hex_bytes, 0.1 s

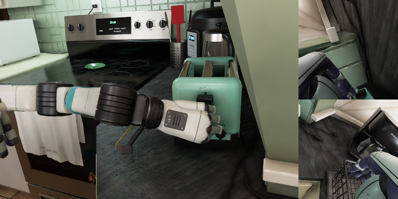R -223 135 274, 0 100 0, 92 0 -39, 93, tips 15 -10 122, 21 103 119, 4 105 123, -13 105 119, -28 101 98. L 111 281 504, 61 44 66, -73 0 68, 0, tips 22 -45 80, 18 -50 119, 6 -36 87, -9 -31 78, -19 -32 71. Camera 351, -3 36 93, 100 8 0

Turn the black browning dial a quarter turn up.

800800800800800800000800800800800800800800800800800800800800800800802809831800800800FFF800800800800800800800800800800800800800800800
